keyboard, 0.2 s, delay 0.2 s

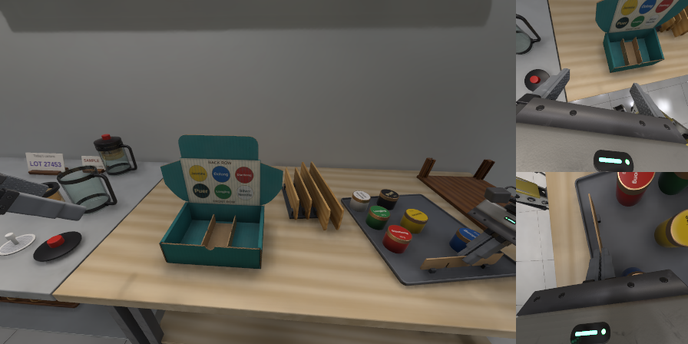R 464 372 278, -47 88 -4, -8 0 100, 2. L -312 180 233, 29 77 57, 89 0 -46, 110. Base. Camera 417, 0 49 87, 100 0 0

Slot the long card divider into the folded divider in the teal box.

R> a12 r42 w2 z3
